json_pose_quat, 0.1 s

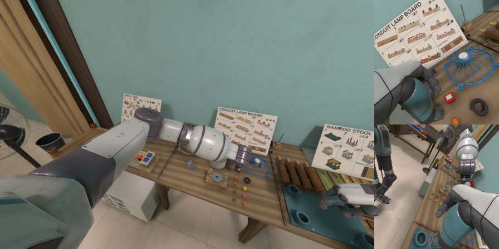R 485 -428 1021, 0 -1 -100, 8 100 -1, 27, tips 21 25 154, 22 91 155, 9 55 92. L 686 -102 869, 1 -1 -100, -100 0 -1, 37, tips 21 -30 153, 34 -87 155, 9 -87 154. Base. Camera 128 29 1550, 76 27 -60, 34 -94 0
{"right": {"position": [0.485, -0.428, 1.021], "rotation": [0.002, 0.042, 0.999, -0.003], "gripper": 0.027, "thumb": [0.021, 0.025, 0.154], "index": [0.022, 0.091, 0.155], "middle": [0.009, 0.055, 0.092]}, "left": {"position": [0.686, -0.102, 0.869], "rotation": [0.000, 0.707, -0.708, 0.006], "gripper": 0.037, "thumb": [0.021, -0.030, 0.153], "index": [0.034, -0.087, 0.155], "middle": [0.009, -0.087, 0.154]}, "base": [0.000, 0.000, 0.000]}

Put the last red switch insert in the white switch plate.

{"right": {"position": [0.485, -0.428, 1.020], "rotation": [0.002, 0.041, 0.999, -0.004], "thumb": [0.022, 0.025, 0.154]}, "left": {"position": [0.689, -0.109, 0.862], "rotation": [0.000, 0.704, -0.711, 0.006], "index": [0.034, -0.087, 0.154]}}
